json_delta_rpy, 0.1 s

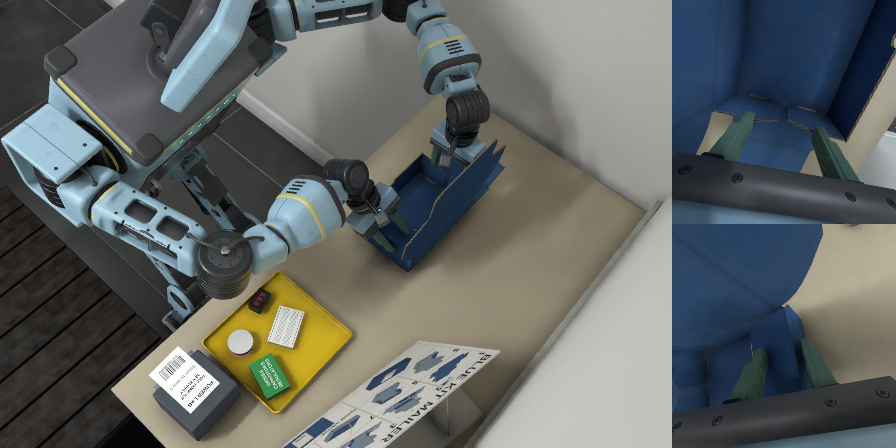R 551 136 77, 57 18 -80, -9 -96 -27, 41. L 547 360 82, 0 1 -100, -100 6 0, 70. Base. Camera 851 -546 1330, -29 43 -86, 80 60 3

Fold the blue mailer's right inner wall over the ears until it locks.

{"right": {"position": {"x": -0.6, "y": 1.3, "z": -6.3}, "rotation": {"roll": -3.3, "pitch": 0.0, "yaw": 0.0}, "grip": 0.31}, "left": {"grip": 0.65}}
